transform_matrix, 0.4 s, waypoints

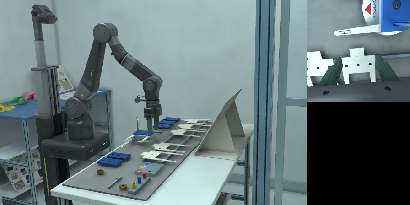R 516 -19 106, -1 0 -100, 1 100 0, 64. Base. Camera 1189 -1470 585, -41 89 -21, 91 41 -4
matrix: -1.000 0.007 -0.008 0.516 0.007 1.000 -0.001 -0.019 0.008 -0.001 -1.000 0.106; gripper: 0.064
base: 0.000 0.000 0.000

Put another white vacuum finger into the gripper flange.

matrix: -1.000 0.007 -0.003 0.524 0.007 1.000 -0.004 -0.025 0.003 -0.004 -1.000 0.040
